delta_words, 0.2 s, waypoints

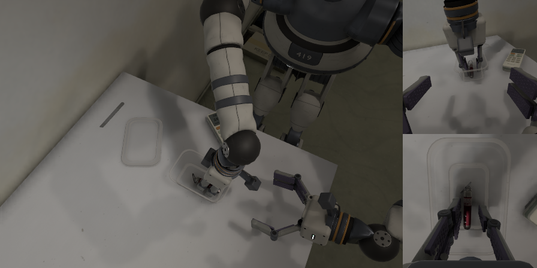R 39 717 303, -20 97 11, 48 1 88, 30. L 154 654 239, -86 24 46, 50 15 85, 120. Camera 743, 2 85 53, 100 -2 0

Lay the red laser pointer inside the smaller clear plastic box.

R right 0 open 1 L right 0
